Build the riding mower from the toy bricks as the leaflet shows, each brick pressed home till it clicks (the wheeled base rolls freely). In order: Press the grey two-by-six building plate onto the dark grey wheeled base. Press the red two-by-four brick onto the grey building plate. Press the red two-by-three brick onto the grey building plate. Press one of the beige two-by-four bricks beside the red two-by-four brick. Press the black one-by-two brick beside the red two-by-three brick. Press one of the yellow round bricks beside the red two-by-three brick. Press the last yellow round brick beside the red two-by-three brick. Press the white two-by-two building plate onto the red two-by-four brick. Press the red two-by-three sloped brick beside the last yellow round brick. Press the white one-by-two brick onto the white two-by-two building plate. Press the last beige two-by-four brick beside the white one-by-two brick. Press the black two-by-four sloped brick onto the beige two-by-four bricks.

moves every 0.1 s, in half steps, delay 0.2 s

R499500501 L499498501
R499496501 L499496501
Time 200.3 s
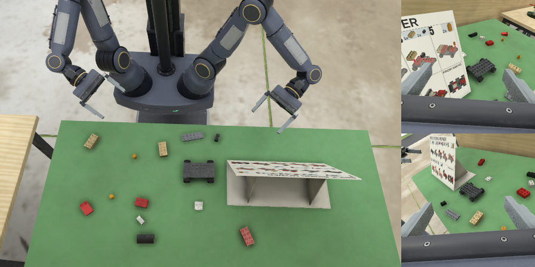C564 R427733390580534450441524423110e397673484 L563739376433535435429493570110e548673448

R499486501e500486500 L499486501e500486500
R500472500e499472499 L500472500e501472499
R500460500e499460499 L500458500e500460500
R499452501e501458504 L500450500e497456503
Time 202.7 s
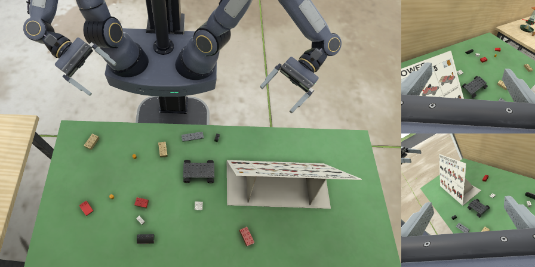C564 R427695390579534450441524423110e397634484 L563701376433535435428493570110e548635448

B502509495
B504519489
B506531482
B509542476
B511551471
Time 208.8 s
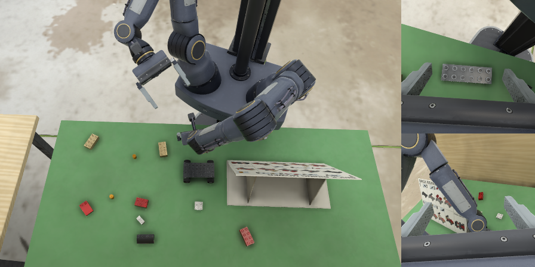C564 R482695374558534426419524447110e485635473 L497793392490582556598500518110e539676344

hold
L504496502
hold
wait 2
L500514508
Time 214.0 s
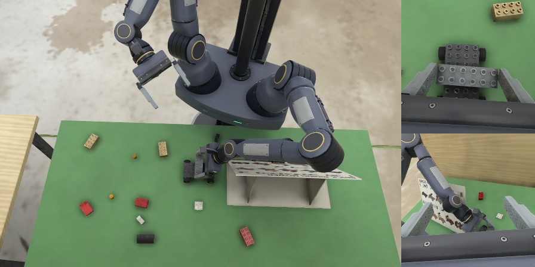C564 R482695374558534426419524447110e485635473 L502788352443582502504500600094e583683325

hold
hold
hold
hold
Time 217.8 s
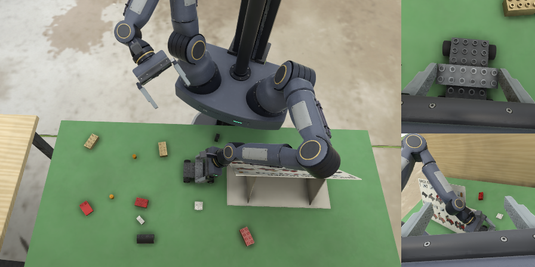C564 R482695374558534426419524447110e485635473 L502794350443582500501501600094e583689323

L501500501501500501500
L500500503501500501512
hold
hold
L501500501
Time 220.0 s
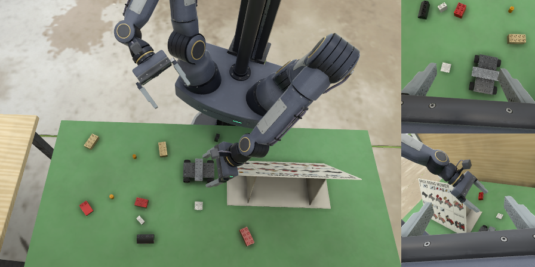C564 R482695374559534426419524447110e485635473 L510747331445583495490499599095e579637367

L551432423500490500500
L554440420500490500500
L559448419500492500496
L563462415500492500500
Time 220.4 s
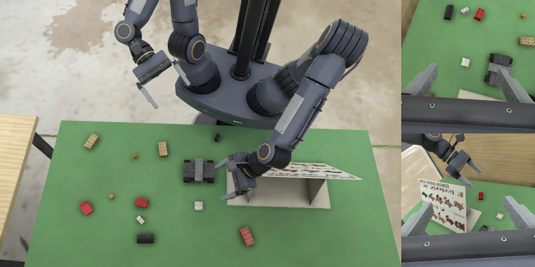C564 R482695374558534426419524447110e485635473 L520731315446584491483500599092e585634373

L568476411499492501500
L569504415499492501500
L569530421499492501500
L558564439499492501500
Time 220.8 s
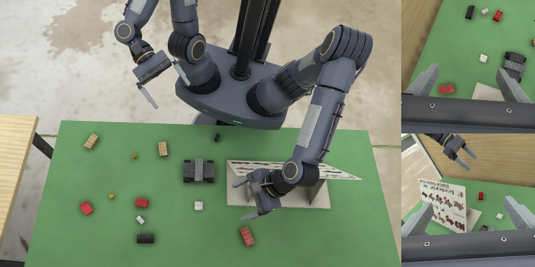C564 R482695374558534426419524447110e485635473 L533723298446583488478500597088e587635369

L544588457498492504500
L531604477498490504500
L522608491497490503500
L514612501497492503500
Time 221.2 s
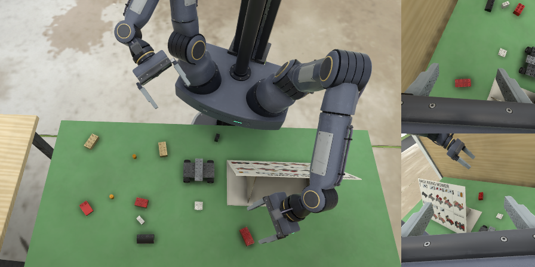C564 R482695374558534426419524447110e485635473 L545735284446583485472500596088e586642357

L511612503498492504500
L508612506498492504500
L508612506499492501500
L508612506499494501500
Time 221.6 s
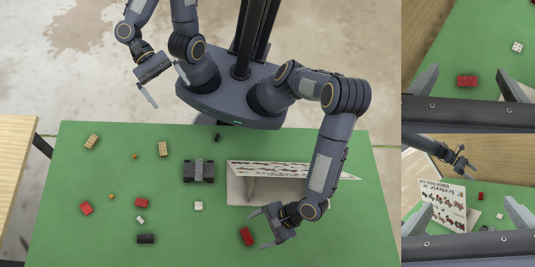C564 R482695374558534426419524447110e485635473 L549758283445581481467500594088e589652346

L508604506499496501500
L508594506
L505568506
L504538504
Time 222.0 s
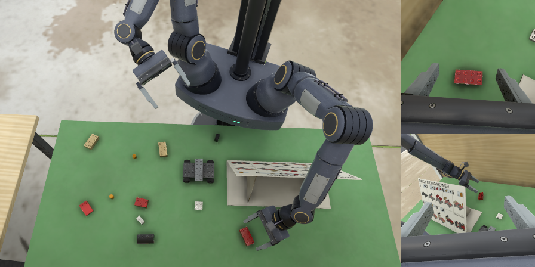C564 R482695374558534426419524447110e485635473 L550782284445580478462500593088e594667334

L503512503
hold
hold
L491514502
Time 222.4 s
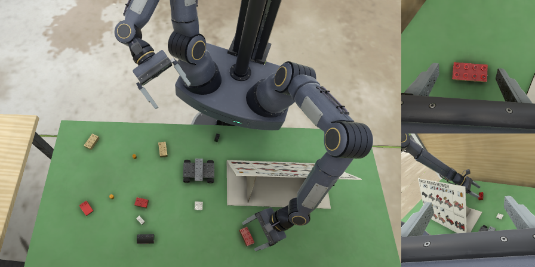C564 R482695374558534426419524447110e485635473 L551791284444580477462500593088e597674330

L481528503
L484536504
L493530501
L499524501
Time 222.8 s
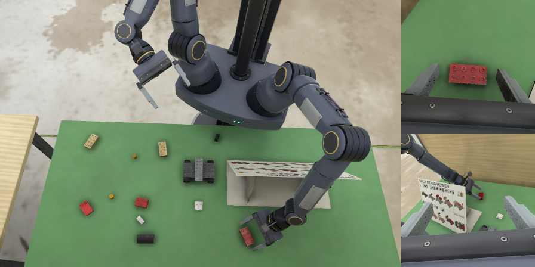C564 R482695374558534426419524447110e485635473 L549795285445580477462500593088e597677328

L500518503
L501510501
hold
hold
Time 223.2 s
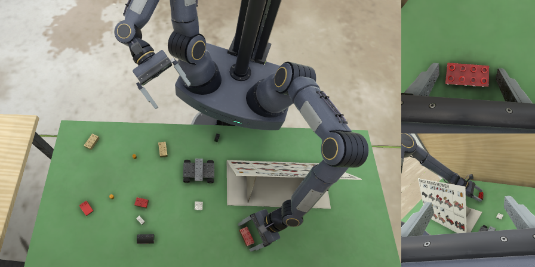C564 R482695374558534426419524447110e485635473 L548801285445580477462500593088e598682326

L499498501500498500460
L499498501500498500460
L500498503500500500460
L501498501
L501498501500500500460
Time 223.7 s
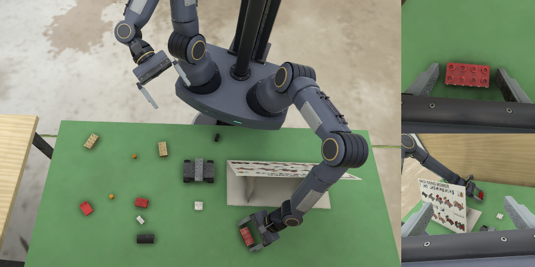C564 R482695374558534426419524447110e485635473 L548801285445580477461500592088e598683326

L500498500500500500460
L500498503500500500490
L500498503499500501490
L500498503499500501490
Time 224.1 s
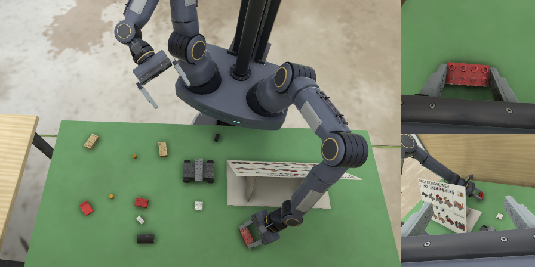C564 R482695374558534426419524447110e485635473 L548801285445580477462500592062e598683326

L501498501500500500500
hold
hold
hold
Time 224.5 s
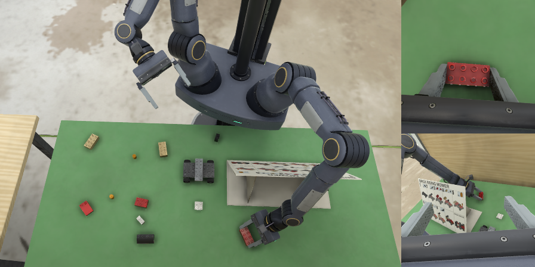C564 R482695374558534426419524447110e485635473 L548801285444580477462500592062e599683326

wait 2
L502470496
L506438492
L505408490
L503396494
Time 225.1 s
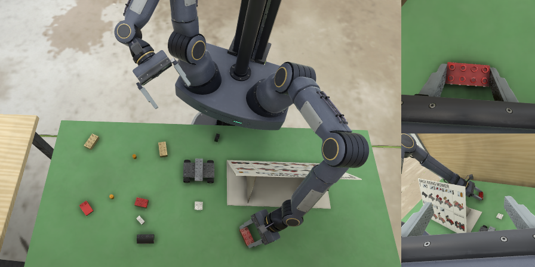C564 R482695374558534426419524447110e485635473 L548799284444580477462500592062e598681327

L499386499
L494388508
L485390519500502500500
L476396533
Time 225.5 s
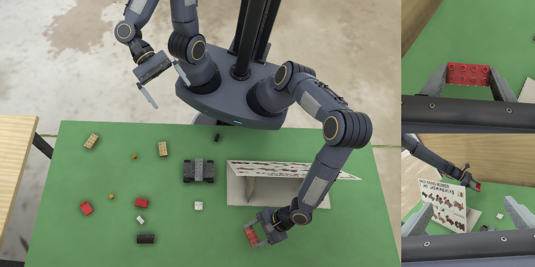C564 R482695374558534426419524447110e485635473 L549779283444580477462500592062e593664335

L467402547
L459412559500502500500
L455424566500504500500
L449430571500506500500
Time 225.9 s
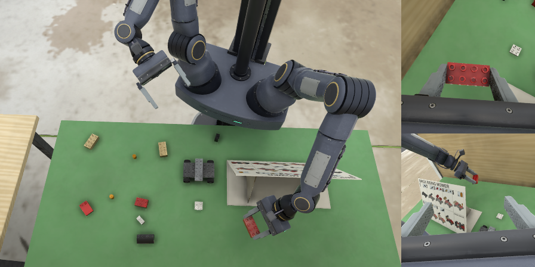C564 R482695374558534426419524447110e485635473 L544757289444580477462500593062e590648349

L444438575500506500500
L440440577500506500500
L436446578501508501500
L433452578501508501500
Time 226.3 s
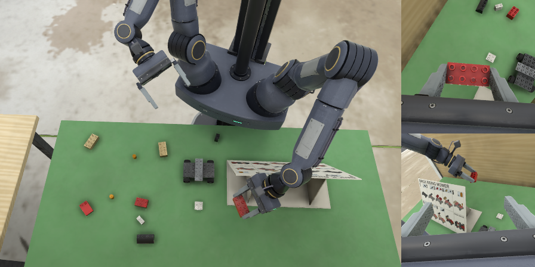C564 R482695374558534426419524447110e485635473 L535743301444580478465500594062e589638364

L431458579500508500500
L427462580500510500500
L424476580500512500500
L423496582500512500500
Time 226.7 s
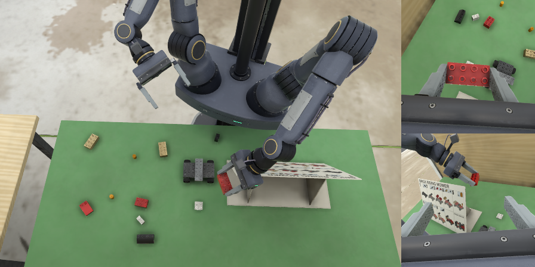C564 R482695374558534426419524447110e485635473 L520732319442580482470500595062e589633376

L432528576500512500500
L442556567501512501500
L457582553501514501500
L473596538500514500500
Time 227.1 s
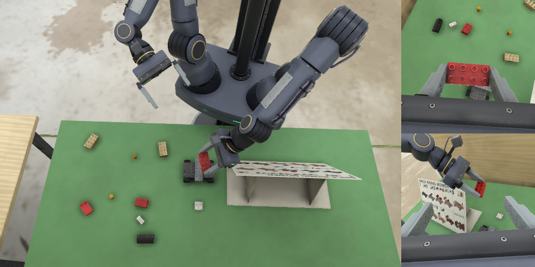C564 R482695374558534426419524447110e485635473 L504731335442580486478501598062e583631380

L485606528500516500500
L492604521500516500500
L495606518501516501500
L495608518500516503500
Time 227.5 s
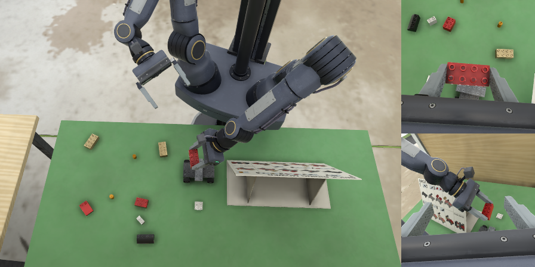C564 R482695374558534426419524447110e485635473 L497750344441580493488500599062e577641361

L494604517500512503500
L495604518500508500500
L495592515500506500500
L495572513
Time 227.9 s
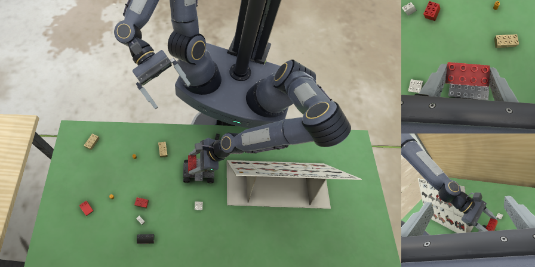C564 R482695374558534426419524447110e485635473 L495773348440580499499500600062e580667333

L498544507
hold
hold
hold
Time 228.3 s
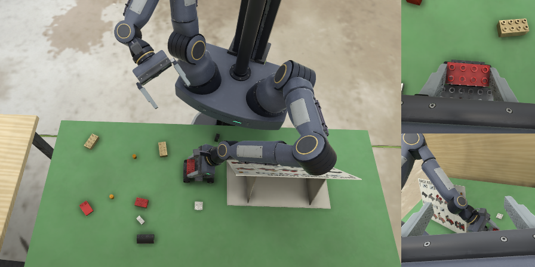C564 R482695374558534426419524447110e485635473 L494788350440580501502500600062e579686324

L501508501
L501518501
L501516501
L503506503
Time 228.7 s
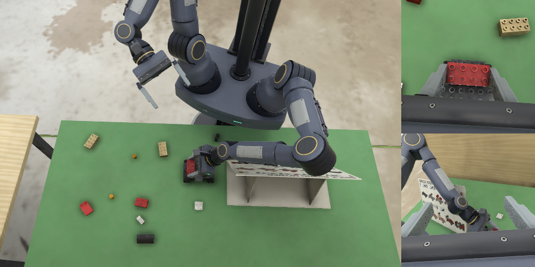C564 R482695374558534426419524447110e485635473 L494789350440580501502500600062e579687324

L503502503
hold
L500502500
L501504501
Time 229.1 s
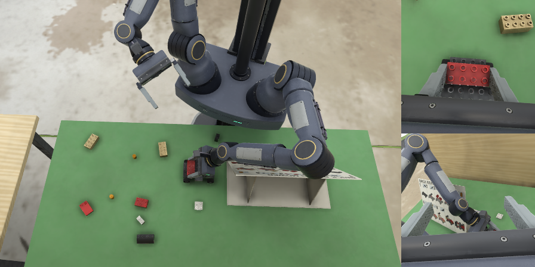C564 R482695374558534426419524447110e485635473 L494791350440580501502500600062e579690323

hold
hold
hold
hold
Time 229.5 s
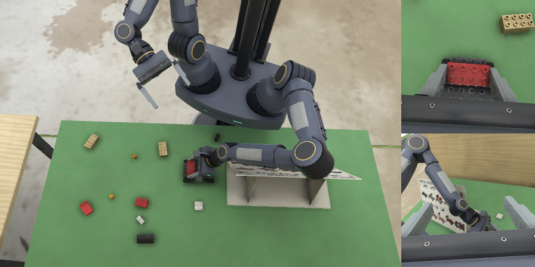C564 R482695374558534426419524447110e485635473 L494792350440580501502500600062e579691323

L503510500500500497500
L504520502499500496500
L507526502500500494500
L507530502
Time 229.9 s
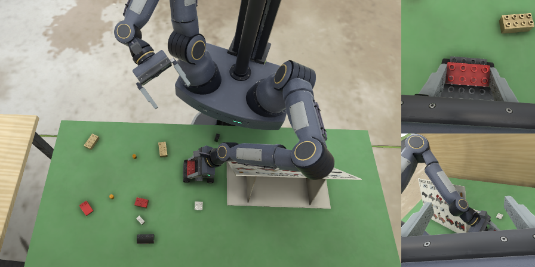C564 R482695374558534426419524447110e485634473 L494792350440580501502500600062e579691323

L507526502500500494500
hold
L503516500500500497500
L501508501
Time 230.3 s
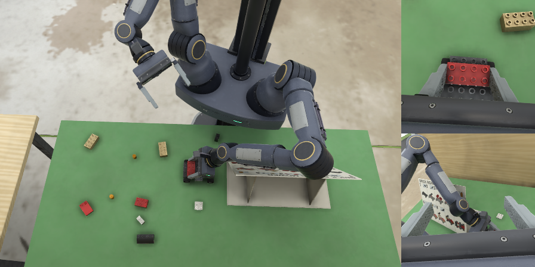C564 R482695375558534426419524447110e485634473 L495793350440580501502500600062e579691323

L499506501
hold
hold
hold
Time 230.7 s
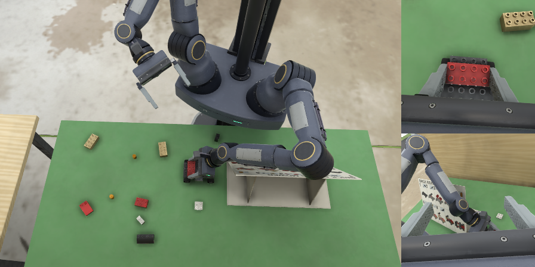C564 R482695374558534426419524447110e485635473 L495793350440580501502500600062e579691323

L501502501500498500500
L501500501500498500512
L501498501
L501498501500500500500
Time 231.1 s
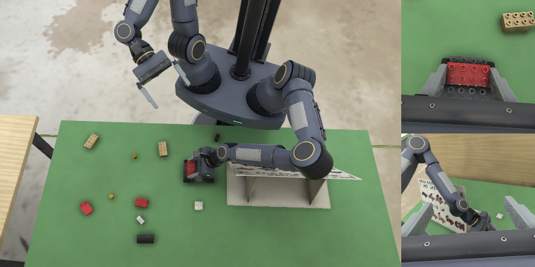C564 R482695374558534426419524447110e485635473 L494793350440580501502500600062e579692323

hold
hold
hold
hold
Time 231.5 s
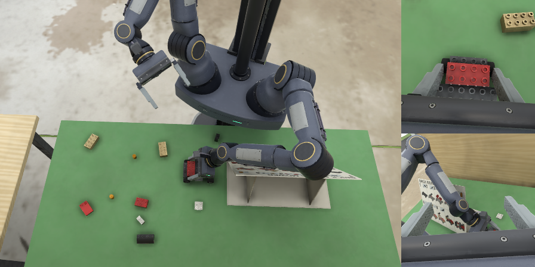C564 R482695374558534426419524447110e485635473 L494793350440580501501500600074e579692323

hold
L500470500500498500500
L499438499500494500500
L492408494500482500500
L482408484501470499500
L462438453501462499500
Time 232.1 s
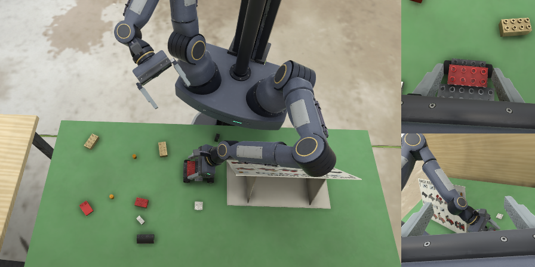C564 R482695374558534426419524447110e485635473 L494787350440580499499500600074e579685325

L445482425501462499500
L439514407500462497500
L442528404499462499500
L445534404499462499500
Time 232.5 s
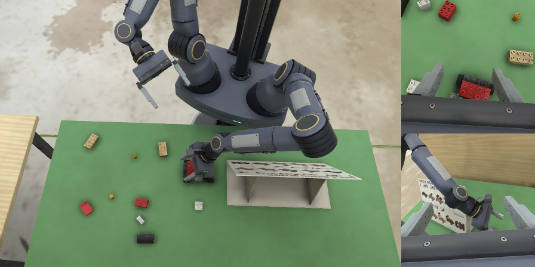C564 R482695374558534426419524447110e485635473 L487774341442581486476499597074e573672331

L447536407500462500500
L447536407499462499500
L453540410500464497500
L461538428500470497500
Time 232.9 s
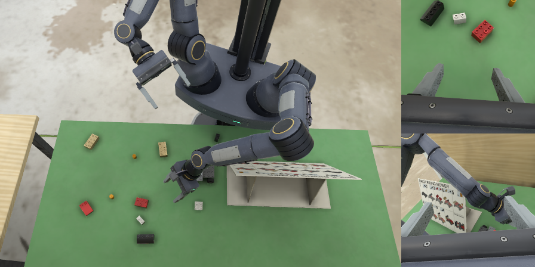C564 R482695374558534426419524447110e485635473 L475781321449581472451499587074e560678331

L474536448500476500500
L488522473499486501500
hold
hold
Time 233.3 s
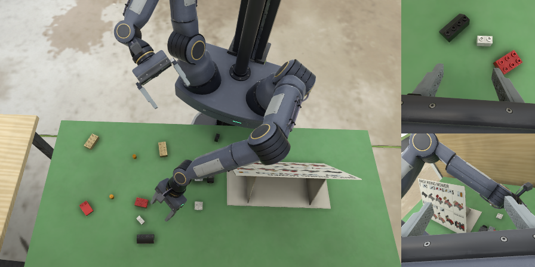C564 R482695374558534426419524447110e485635474 L466789306458582462432500574074e549688332

hold
hold
hold
B498495503
B494486509
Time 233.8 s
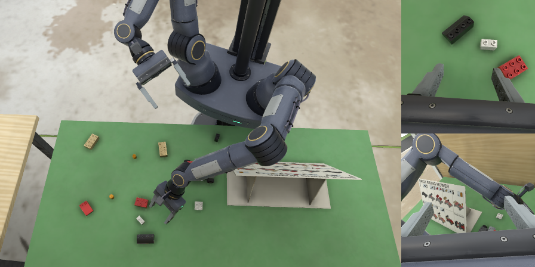C564 R482695374558534426419524447110e485635473 L466790304459582460431500572074e548689332

B489475516
B485465522
B481457527
L499500501 B478449532
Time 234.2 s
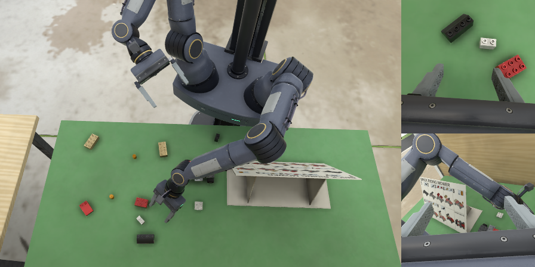C564 R480695376560534428420524445110e480635476 L465790306459582459429500570074e547689336

B476442536
B475438538
B473435540
B473435540
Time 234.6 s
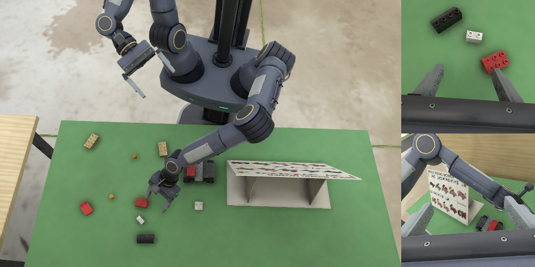C564 R469695387566534433425524438110e461635485 L461790315463582456423500564074e539689352

B474436540
B476441537
B477446534
B479452530
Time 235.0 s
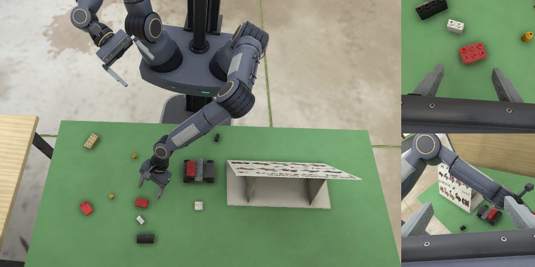C564 R453695398574534441433524430110e434635495 L453790326469582452416500555074e527689372

B482459526
B487468520
L503498500 B491478514
B495488507
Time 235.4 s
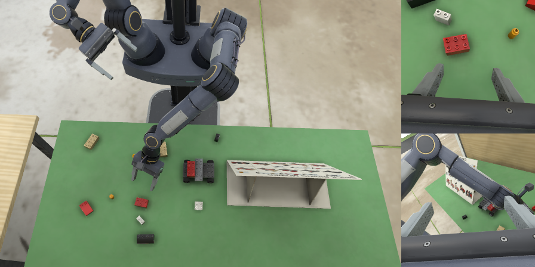C564 R441695405579534448440524424110e413635500 L448790334473582449412500547074e517690386

hold
hold
hold
hold
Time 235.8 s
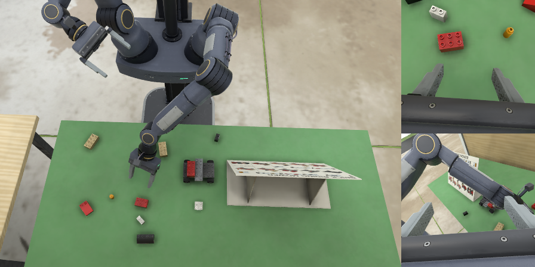C564 R437695407580534450442524422110e406635501 L446790336475582449410500544074e514689390

L500498500500498500500
L502498479500492500500
L502498458500484500497
L503498441500476500500
